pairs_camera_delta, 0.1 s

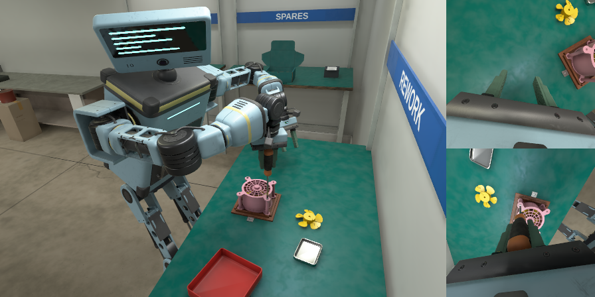R 149 52 971, 6 85 52, -99 11 -6, 29. L 290 -7 1261, 28 96 4, -89 27 -38, 55. Base. Camera 751, -6 -87 -49

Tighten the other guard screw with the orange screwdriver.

R: position x=+0 y=+3 z=+1 rotation rx=+0.8 ry=+10.7 rz=+6.0 grip=-29 | L: position x=+0 y=+0 z=+0 | base forward=+0 left=+0 turn_left=+0.0
